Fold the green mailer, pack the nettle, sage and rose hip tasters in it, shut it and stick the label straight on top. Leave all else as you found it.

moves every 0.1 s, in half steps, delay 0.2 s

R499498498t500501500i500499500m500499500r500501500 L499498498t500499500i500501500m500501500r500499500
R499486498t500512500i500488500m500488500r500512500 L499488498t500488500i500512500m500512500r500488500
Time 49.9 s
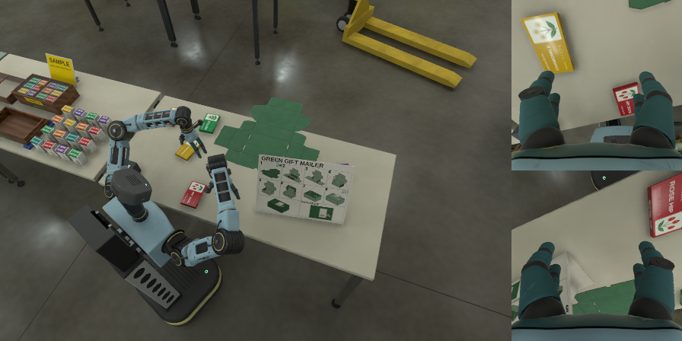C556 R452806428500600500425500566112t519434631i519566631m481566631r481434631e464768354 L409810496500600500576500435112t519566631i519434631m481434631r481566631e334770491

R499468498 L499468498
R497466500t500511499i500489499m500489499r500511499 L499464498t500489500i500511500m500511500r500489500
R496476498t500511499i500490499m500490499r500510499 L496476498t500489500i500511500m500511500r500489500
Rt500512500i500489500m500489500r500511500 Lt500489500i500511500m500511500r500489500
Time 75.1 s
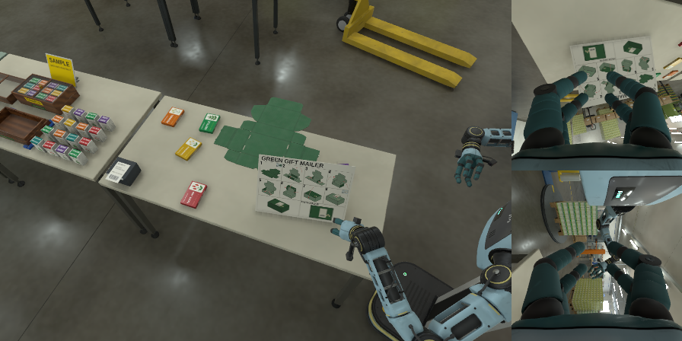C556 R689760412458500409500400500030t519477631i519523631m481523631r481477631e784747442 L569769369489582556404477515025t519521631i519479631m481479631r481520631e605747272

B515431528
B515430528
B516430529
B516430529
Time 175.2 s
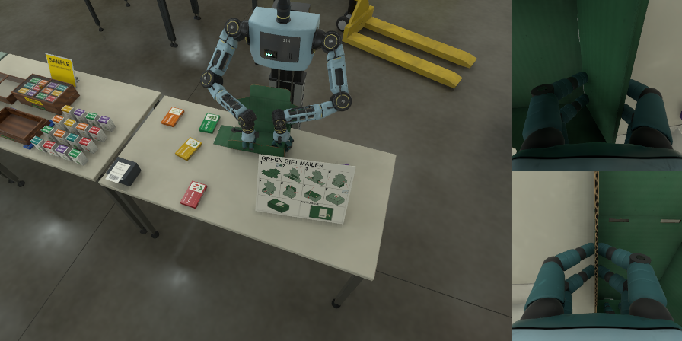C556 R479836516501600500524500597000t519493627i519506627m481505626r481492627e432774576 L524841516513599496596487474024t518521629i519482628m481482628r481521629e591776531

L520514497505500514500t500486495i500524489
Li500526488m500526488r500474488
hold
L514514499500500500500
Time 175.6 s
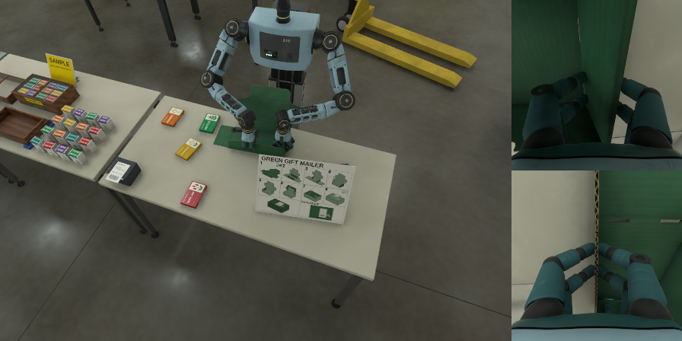C556 R479836516501600500524500597000t519493627i519506627m481505626r481492627e433774576 L525841515505600499596495474022t518518627i519480628m481480628r481518628e596775532

hold
hold
L514516499502500503500
L514516499504500509500
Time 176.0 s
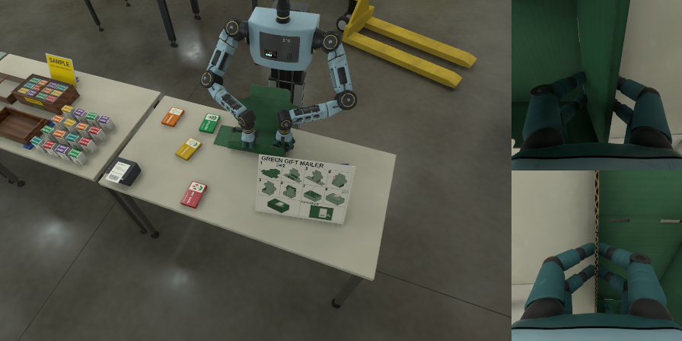C556 R479836516501600500524500597000t519493627i519506627m481505626r481492627e433774576 L525841515502600499597497474021t518517627i519480629m481480629r481517627e598775532

L514516499505500514500
L514516499505502514500
Lr500478491
L512516499502500503500
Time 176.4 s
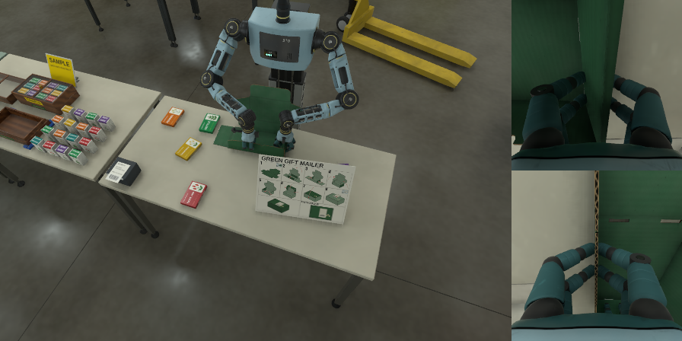C556 R479836516501600500524500597000t519493627i519506627m481505626r481492627e433774576 L525841515496600501597504474021t518516626i519479629m481479629r481516627e601775534

hold
hold
L512516499504500505500
L513518500503500510500
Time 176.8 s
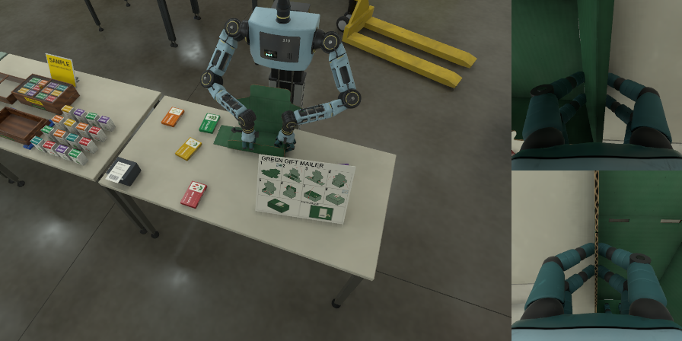C556 R479836516501600500524500597000t519493627i519506627m481505626r481492627e433774576 L525841515493600502596507474021t518515626i519478629m481478629r481515626e602774534

L513518500504502515500
L512518499505502514500
L510518500506500511500
L510516500504500505500
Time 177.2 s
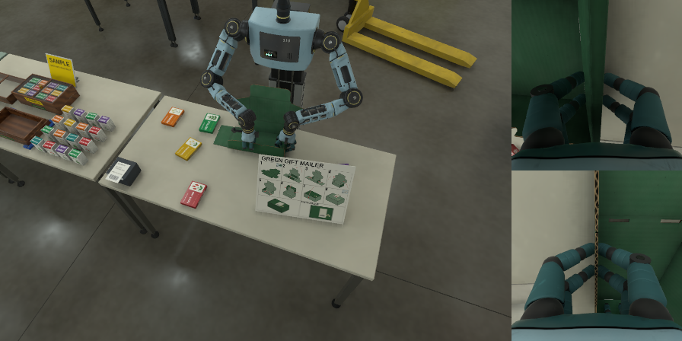C556 R479836516501600500524500597000t519493627i519506627m481505626r481492627e433774576 L526841515488599503596513474020t518514626i519478630m481478630r481514626e605774535

hold
hold
L508514501
L508510501
L508508501
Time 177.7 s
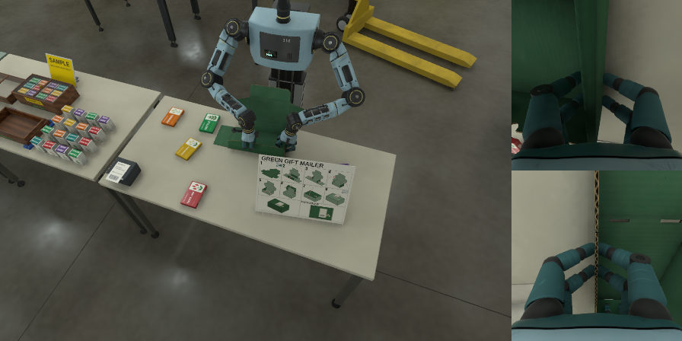C556 R479836516501600500524500597000t519493627i519506627m481505626r481492627e433774576 L526841515483598504595518475020t518513625i519477630m481477630r481513625e607774536

L507506500
L507504500
L507502500t500494498i500531485m500531485r500482492
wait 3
L508500501501500504500
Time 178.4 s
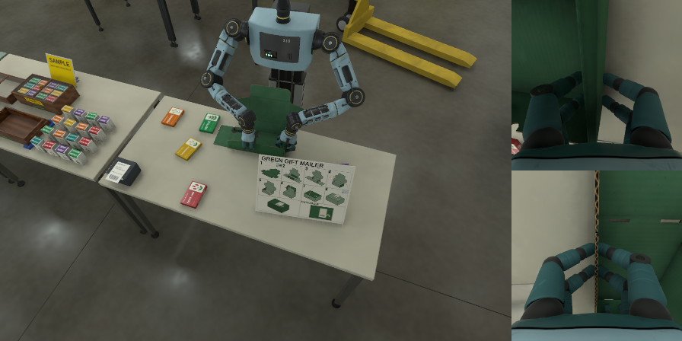C556 R479836516501600500524500597000t519493627i519506627m481505626r481492627e432774576 L526841515484599504595517475020t518514625i519477630m481477630r481513626e607774536

L507498500502500506500
L507498500503502508500
L507496500503502508500
L507496500502502509500
L504494499502500509500m500530486
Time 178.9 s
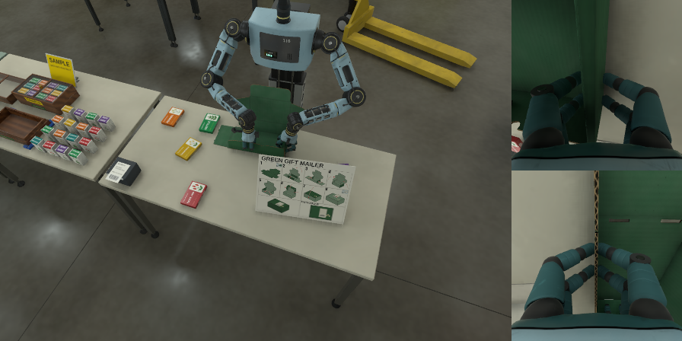C556 R479836516501600500524500597000t519493627i519506627m481505626r481492627e432774576 L526841515481598505595519475020t518514626i519478630m481478630r481513626e608773536

Li500530486m500529486r500481492
L504496499
Lt500493498i500529486
Lr500480491
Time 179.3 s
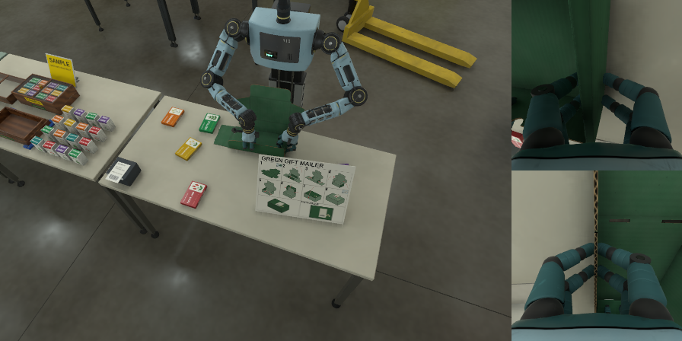C556 R479836516501600500524500597000t519493627i519506627m481505626r481492627e432774576 L526840515477597506594523475020t518514626i519478630m481478630r481514626e610773537

hold
hold
L501500502497502490500
L498502501496502478500
L494504502492500470500
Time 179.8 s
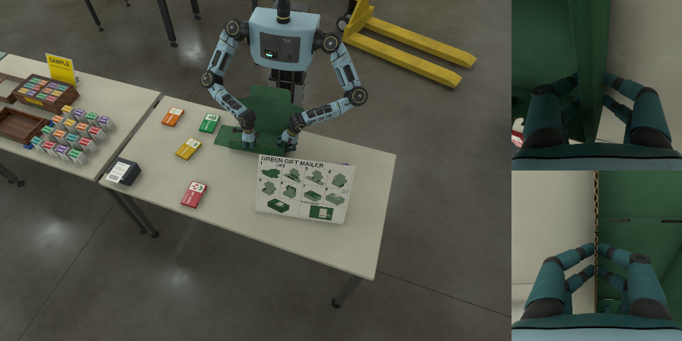C556 R479836516501600500524500597000t519493627i519506627m481505626r481492627e432774576 L526840515477597506594523475019t518514626i519478630m481478630r481514626e610773537

L491504502492500470500t500492497m500527487r500479490
L494506502494500479500t500491496i500526487m500526488r500478489
Li500524489m500524489r500477488
Lt500489495m500523490r500476487
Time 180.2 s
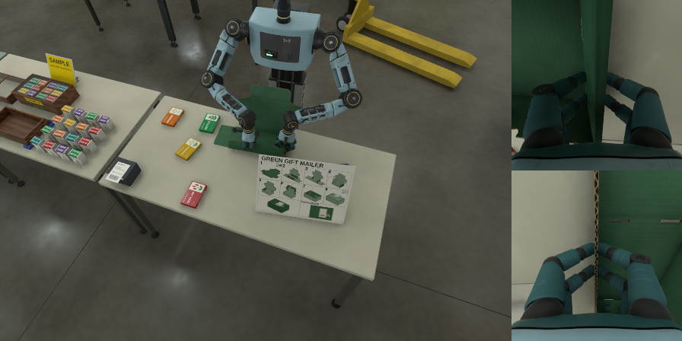C556 R479836516500600500524500597000t519493627i519506627m481505626r481492627e433774576 L526840515493600502596507474019t518516627i519481629m481481629r481516627e603774534

Li500522490m500522490
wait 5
Lt500488495i500522491m500521491r500475486
hold
hold
L497502502t500489496i500520492m500520493r500476487
L497500502501502502500t500492497i500515495m500515495r500482491
L495496504502502506500t500497499i500505499m500505499r500494498
L495492504503500510500t500501500i500499500m500499500r500501500
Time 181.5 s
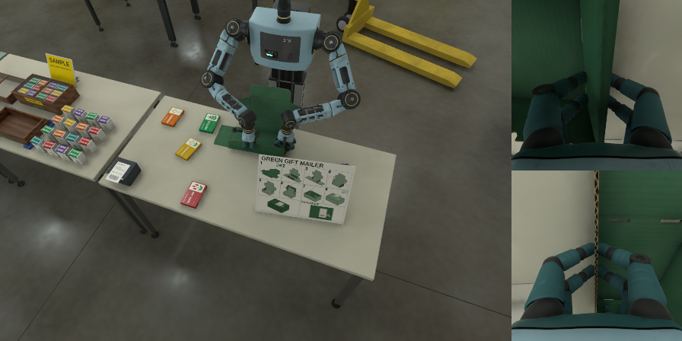C556 R479836516500600500524500597000t519493627i519506627m481505626r481492627e433774576 L526840515496600501597504474019t518516627i519481629m481481629r481516627e601775534

L495484504507500522500
L500476503511500534500
L504472499511500544500
L507472500512500549500t500504503i500499501m500499501r500502502
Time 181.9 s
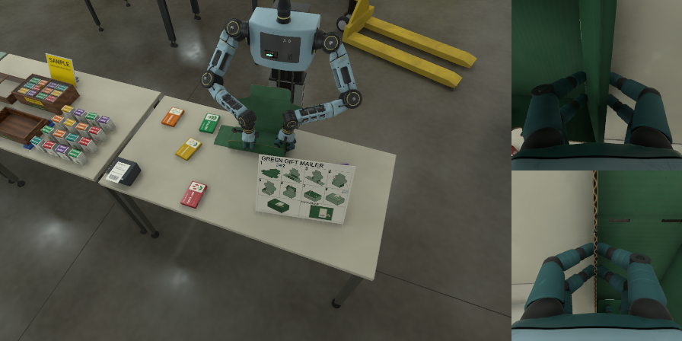C556 R479836516501600500524500597000t519493627i519505627m481505626r481492627e432774576 L525839516489599503596511474025t518520628i519478630m481479629r481520628e604774534

L508472497513500550500t500500502i500505500m500505500r500497501
L510472497513500550500t500494499i500512497m500512497r500488497
L512474496513500550500t500486495i500523491m500523491r500477491
L512476496513500550500t500482493i500526488m500526488r500471487
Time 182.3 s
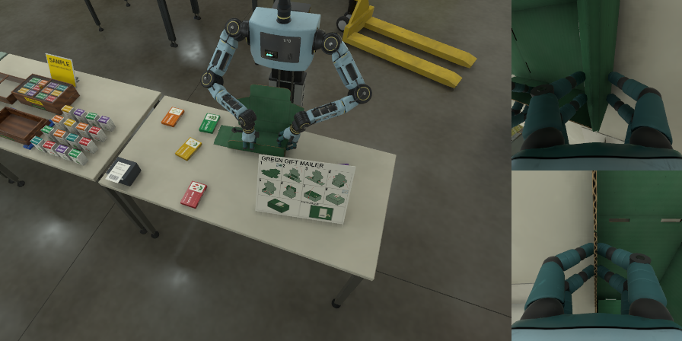C556 R479836516500600500523500597000t519493627i519505627m481505626r481492627e432774576 L525834516462592511589539476029t518523630i519478630m481478630r481523630e615771539

L512478496511500547500i500523488r500472486
L514478495510500543500t500488495i500522488m500520489r500473486
L512480496508500537500t500488495i500526485m500524486r500473486
L512484496506500531500t500489496i500529482m500527484r500473486
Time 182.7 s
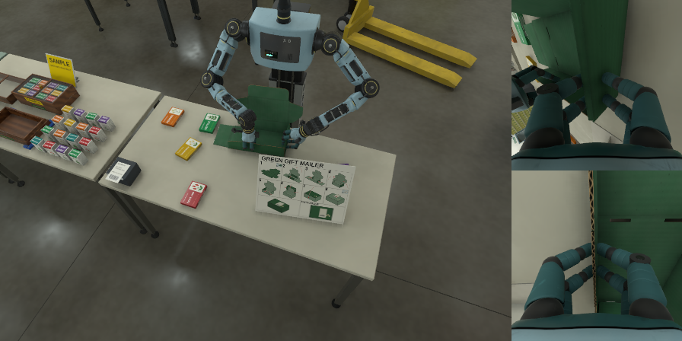C556 R479836515501600500523500597000t519492627i519505626m481505626r481493627e432774576 L527831516437576518573565481012t518514627i519486629m481487629r481516628e624768544

L508484497503500528500m500529482
L508486497502500526500m500530481
hold
hold
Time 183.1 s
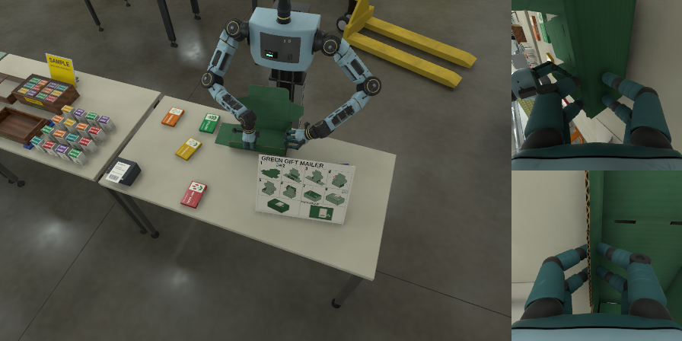C556 R480836515501600500523499597000t519492627i519505626m481504625r481492627e433774576 L528829515427565521563576485016t519515627i519482631m481484631r481516628e626768548

L503492500501502514500t500486495m500530481
L503496500
L501500502
L501502502
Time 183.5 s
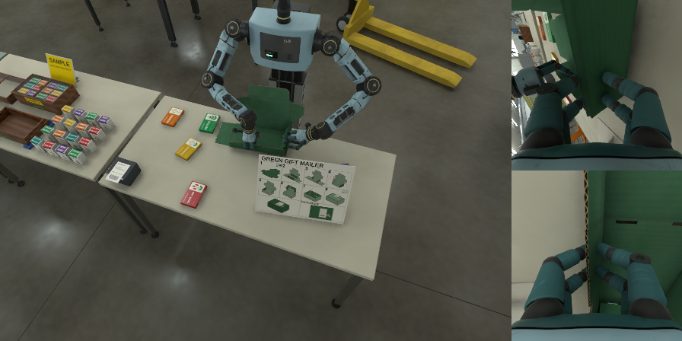C556 R480836515501600500524499597000t519492627i519505626m481504625r481492627e433774576 L529829515424562521560579485017t519515627i519481631m481483631r481516628e626768548

L501504502
L500504503
L500504503500500510500
L500506503
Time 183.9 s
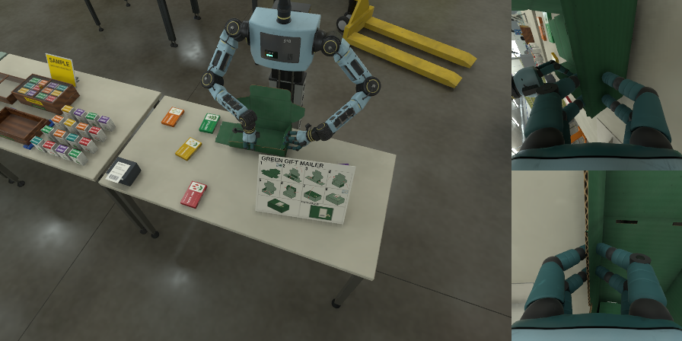C556 R480837516501600501524499597000t519492627i519505626m481504625r481491628e433774576 L529831515423561522559579485017t519515627i519481631m481483631r481515628e625769549

L498510501
L500512500
Lt499488496m500532480r500476488
hold
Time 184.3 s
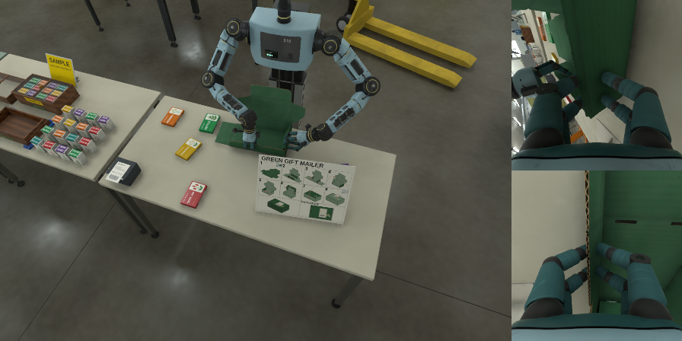C556 R480837516501600500524499597000t519492627i519505626m481504625r481491628e433774576 L529831515423561521558580484017t519514626i519481631m481482631r481514627e625769549

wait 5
Li500534480r500478489
hold
hold
L496500498t500495498i500519492m500518492r500488495
L493490498t501500500i500499500m500499500r500500501
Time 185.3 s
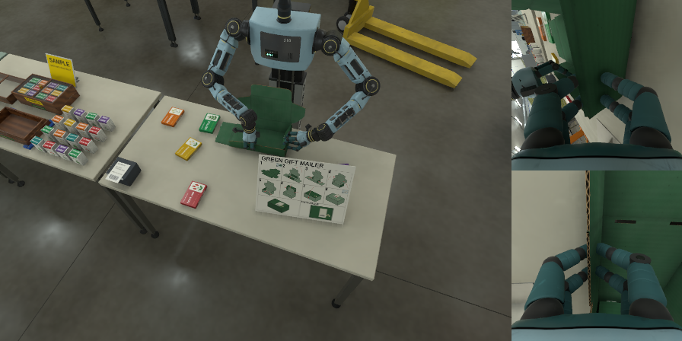C556 R480837516501600500524500597000t519492627i519505626m481504626r481491628e433774576 L529832515423560521558580484017t519513626i519480631m481481631r481513627e625770549

L493482498504500505500t500502500i500498500m500498500r500502500
L492476499t500504501i500496500m500496500r500504500
L491474502501502502500t499511502i500492499m500489499r500510501e504490492
R494510509 L497474502500502500500t499515504i500492499r500513503e506486491
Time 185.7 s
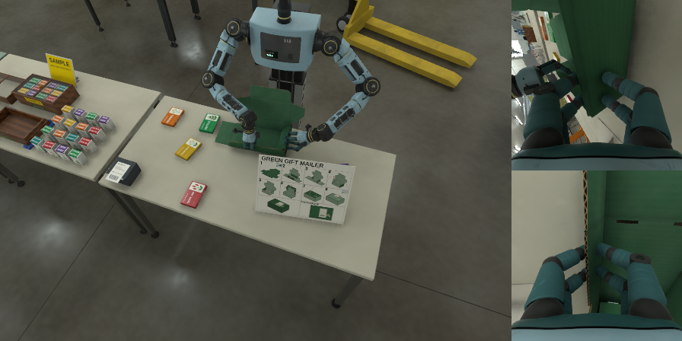C556 R480837515500600501524499597000t519492627i519505626m481504625r481491628e433774576 L529830514422559521557580485023t519515626i519476632m481478632r481516628e625770549

R493504508 L525486493497502490500t499516503i500495499m500494499r500515503
R494500505 L558496483494502479500t500507503m500498500
R494498499500504500500 L581498478491502472500t500501501r500505501
R494498495500510500500 L593490479490502470500r500501501
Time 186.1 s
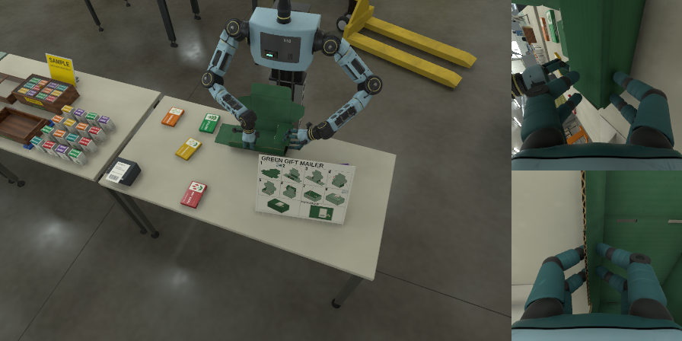C556 R479837516500600501524499597000t519492627i519505626m481504626r481491628e433774576 L531826513424562521560579484047t518532630i519469631m481469631r481530630e627767548

R494500492500512500500t500515492i500478486 L595484490482508473500r500498501
R493500490500512500500 L595482503474518479500t500495500i500505500m500505500r500495500
R493500490498514501500 L595484515465530487500r500495500
R493500490498514501500 L594486524458538492500t500495500m500505500r500495500
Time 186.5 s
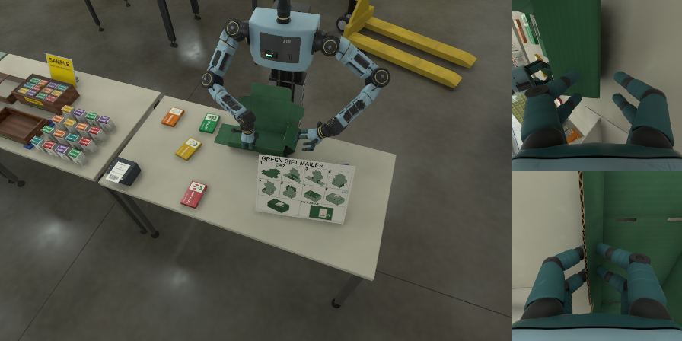C556 R478837515500600501529499596000t519492627i519505626m481505626r481492628e433774576 L547825510436575517571566475046t518531631i519469631m481469631r481532631e634757548

R493500490498514501500 L593488529456542496500t500495500i500505500m500505500r500495500
R493500490500514500500 L589488530458542497500t500495500i500505500m500505500r500495500
R495502494 L560492522470530498500t500495500i500505500m500505500r500495500
R496506498 L530496512t500495500i500505500m500505500r500495500
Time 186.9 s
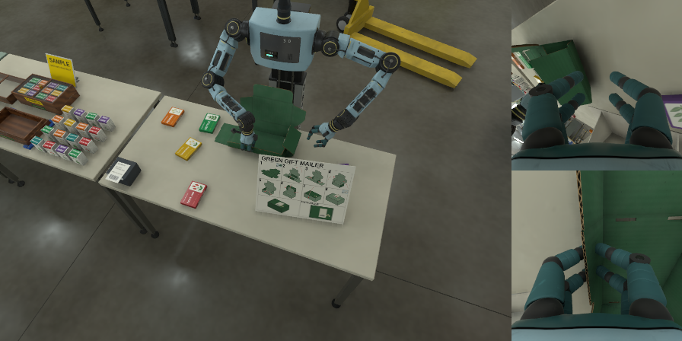C556 R477837513500600501536499593000t519491628i519504626m481505626r481492628e433774575 L565823513443582510565552445033t518524631i519475631m481475631r481526631e642740553

R497510500 L508498504t500495500i500504500m500505500r500495500
R497512502i500479487m500478486r500525484 Lt500495500i500504500m500505500r500495500
Lt500495500i500504500m500505500r500495500
Lt500495500i500504500m500505500r500495500
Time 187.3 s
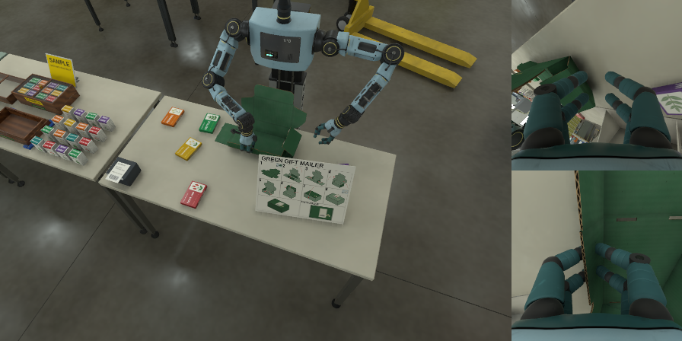C556 R477837512501600501539499592000t519491628i519504626m481505626r481492628e434774575 L571822515445583508559546434021t518518631i519480631m481481631r481521631e644730555

Lt500495500i500504500m500505500r500495500
Lt500495500i500504500m500505500r500495500
Lt500495500i500504500m500505500r500495500
Lt500495500i500504500m500505500r500495500
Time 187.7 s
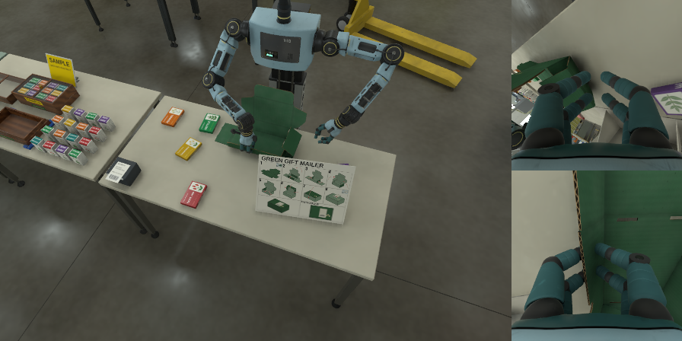C556 R477837512501600501539499592000t519491628i519504626m481505626r481492628e434774575 L571822515445583508559546434011t518512631i519485631m481487631r481515631e644731555

Lt500495500i500504500m500505500r500495500
L497498502t500496500i500504500m500505500r500495500
Li500504500m500504500r500495500
L497498502t500497499i500503499m500504499r500496499
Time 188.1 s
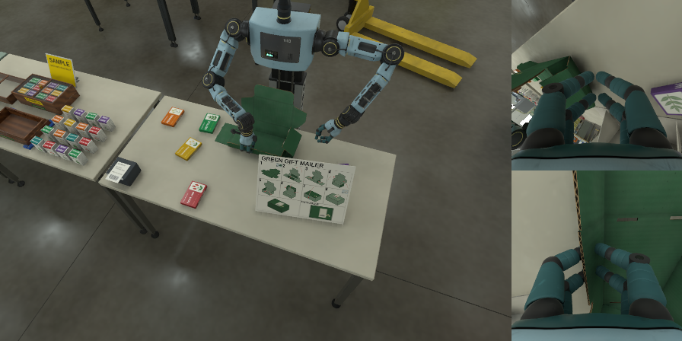C556 R477837512501600501539499592000t519491628i519504626m481505626r481492628e434774575 L571822515445583508559546434000t518506631i519489631m481492631r481509631e644731555

Lt500489495i500515493m500516492r500484492
Lt500482489i500527484m500528482r500473483
Lt500487493i500520490m500520488r500480489
Lt500495497i500509496m500510495r500490495
L504496512494512499500t500500499i500503498m500503498r500497498
L515490529482532496500i500502498m500503498r500497498
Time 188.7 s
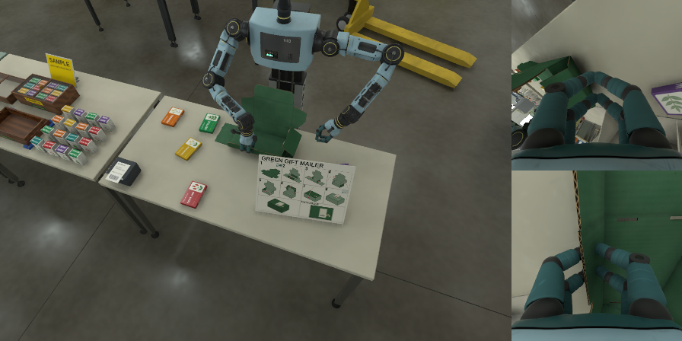C556 R477837512501600501539499592000t519491628i519504626m481505626r481492628e434774575 L570822515445583508559546434000t518502630i519492630m481496631r481506631e644731555

L525482546475552494500t500499499m500503498r500497498
Rt500516491i500480488m500478486 L531480554471562492500i500503499
L518488559478550494500
L495502562490526497500
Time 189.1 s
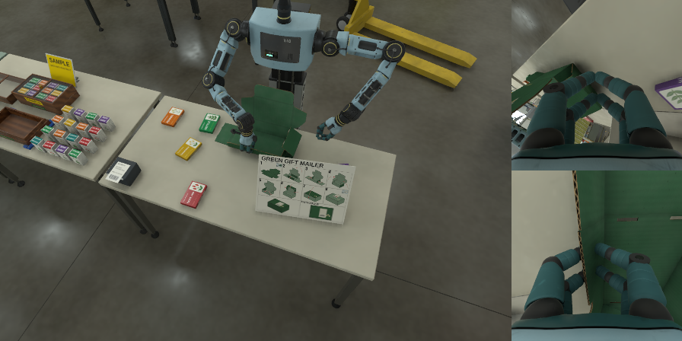C556 R477837512501600501539499592000t519491628i519504626m481505626r481492628e434774575 L573821519447585510549539422000t518504630i519491630m481494631r481507631e644725555

L465520562508494501500
L444532555524466505500
L431540548533448507500
L426542544537440509500
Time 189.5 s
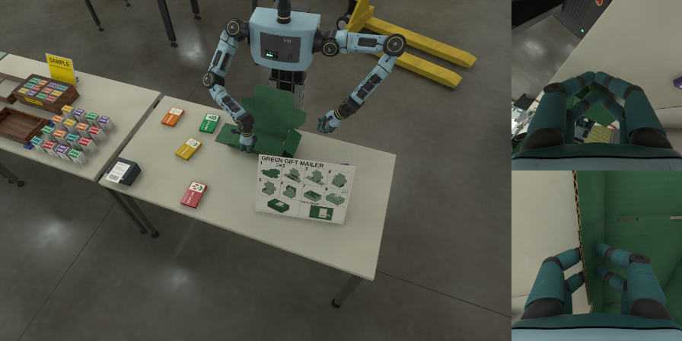C556 R477837512501600501539499592000t519491628i519504626m481505626r481492628e434774574 L573821530451587513533532411000t518504630i519491630m481494631r481507630e644720556

L423544544539438508500
L423544544539438508500
L418540545534444509500
R499512506 L410532544530452507500
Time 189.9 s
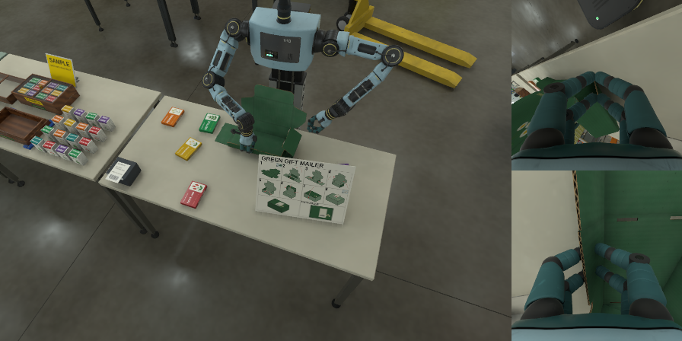C556 R477837512501600501539499592000t519491628i519504626m481505626r481492628e434774574 L559829539442581513560553440000t518504630i519491630m481494631r481507630e643737556

R499514508 L398520541521466504500
R500516510 L390510537511480501500r500497499
R501516512 L404500523
R501516514t500515492i500479486m500479487r500526483 L439496506
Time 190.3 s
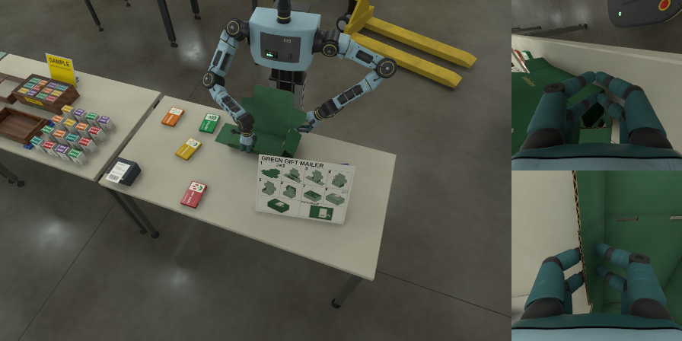C556 R477837512501600501539499592000t519491628i519504626m481504626r481492628e434774575 L545834545436576510570563466000t518504630i519491630m481494631r481507630e641750558

R502514516 L471494492
R503514518 L487494487
R505516519 L491494484
R505516519 L491494484
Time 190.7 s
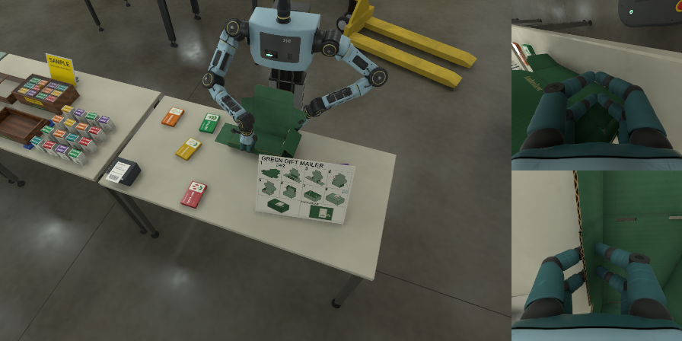C556 R477837512501600500539500592000t518491628i519503626m481504626r481492628e434774575 L532834548436576509571563470000t518504630i519491630m481494631r481508631e636762560

R505516519 L491496484
R503516518 L491496484
R502516516 L492496486
hold
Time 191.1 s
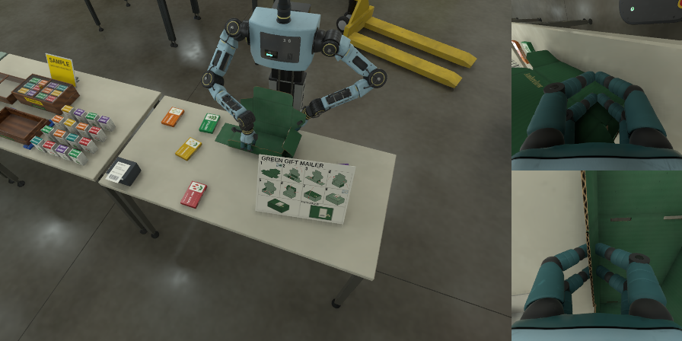C556 R478837514500600500539500592000t518491627i519504626m481505626r481492628e433775576 L531833544436576509571563470000t518504630i519491630m481494630r481508631e634764558

hold
hold
L515500506
L542502518t500498500
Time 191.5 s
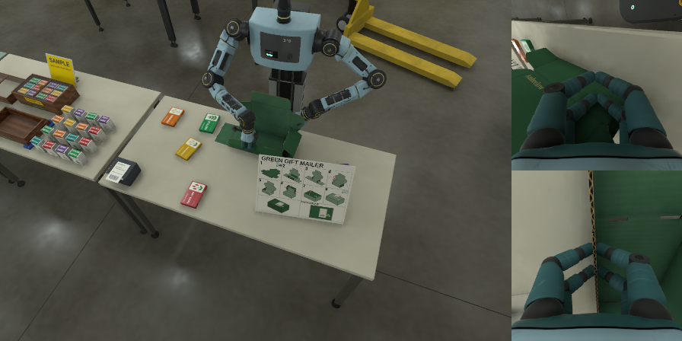C556 R478837515500600500539500592000t518491627i519504626m481505626r481492627e433775577 L530833543436576509571563470000t518504630i519491630m481494630r481508631e634764558

L573504520
L592504505
L598502480504498499500m500502499r500497499
L594500455510492500500t500502500i500501500m500499500r500500499
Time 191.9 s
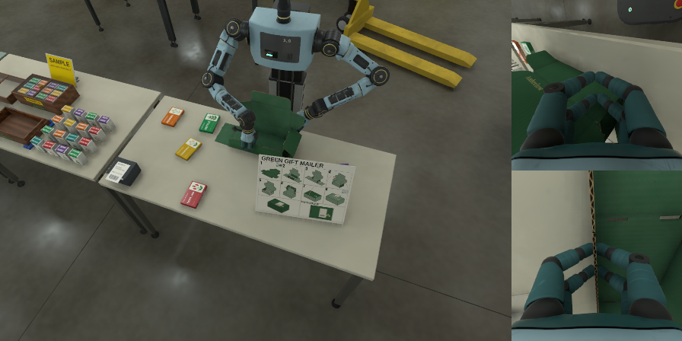C556 R478837515500600500539500592000t518492627i519504626m481505626r481492627e433775577 L537833545436576509571563469000t518504631i519491630m481494630r481508631e638758558

L587500436517486499500t500508500i500496500m500492500r500506500
L579498422523480500500t500509500m500491500r500507500
L570496414526478501500t500510501i500493501m500490501r500509501
L560496411526480501500t500506500
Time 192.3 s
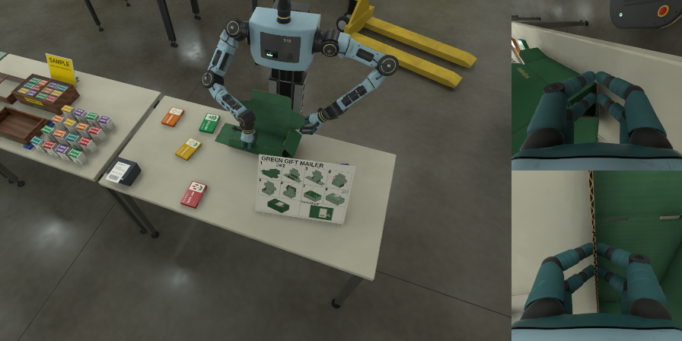C556 R478837515500600500539500592000t518492627i519504626m481505626r481492627e433775577 L554834539436576510572564476000t518507631i519490631m481492631r481509630e643743556

L530494411520490500500t500508500i500492500m500492500r500508500
L483494415508506501500r500506500
L444494420498518501500t500509500i500491500m500491500r500509500
L423494423493524500500t500506500i500493500r500506500
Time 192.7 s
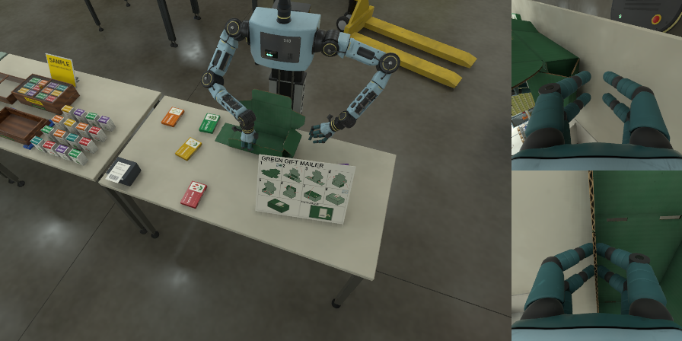C556 R478837515500600500539500592000t518491627i519504626m481505626r481492627e433775577 L565833523434574514574567493018t518517631i519483631m481482631r481518631e642742555

L416492423490526500500t500508500i500490500m500491500r500508500e433582448
L414492424488528501500t500506500i500493500m500494500r500506500e424570440
L430494438490524500500
L456496463
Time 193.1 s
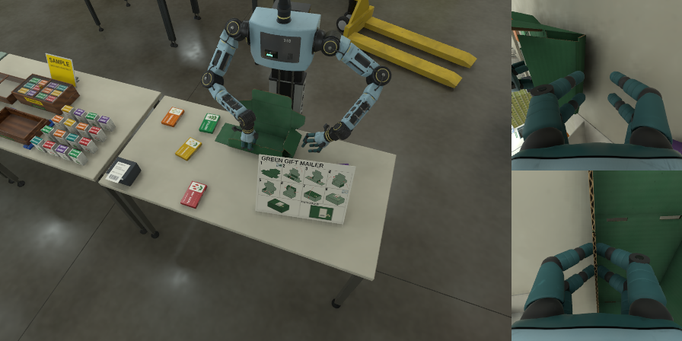C556 R478837515500600500539500592000t518492627i519504626m481505626r481492627e433775577 L553832509436574522572568483036t518527631i519474631m481474631r481526631e634758549

hold
hold
hold
hold
